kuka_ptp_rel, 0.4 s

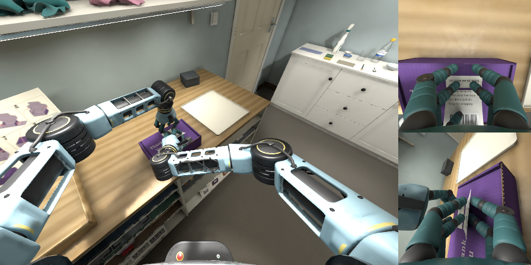R joints 67 -6 -102 79 3 -88 -107, 545 100 118, 91 -6 -41, -38 -49 -79, 4, tips 18 -3 129, 19 18 129, -19 11 131, -19 -7 130. L joints 79 21 -88 61 -108 82 -7, 609 155 98, 13 11 -99, 66 -76 0, 22, tips 19 19 131, 19 -19 131, -19 -16 130, -19 18 130. Torso joints 752. Base. Head 0 49. Camera 130 2 609, 66 0 -75, 0 -100 0

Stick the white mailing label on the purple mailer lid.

R: PTP_REL {A1 0.30, A2 0.05, A3 0.30, A4 0.40, A5 0.24, A6 -0.31, A7 -0.30}
R: GRIP(22.1)
R: SET_thumb({thumb_x 0.0, thumb_y -7.1, thumb_z 1.0})
R: SET_index({index_x 0.0, index_y -2.9, index_z 1.3})
R: SET_middle({middle_x 0.0, middle_y 9.0, middle_z 0.1})
R: SET_ring({ring_x 0.0, ring_y -4.5, ring_z 0.1})
L: SET_middle({middle_x 0.0, middle_y -2.0, middle_z 0.2})
L: SET_ring({ring_x 0.0, ring_y 1.5, ring_z 0.3})
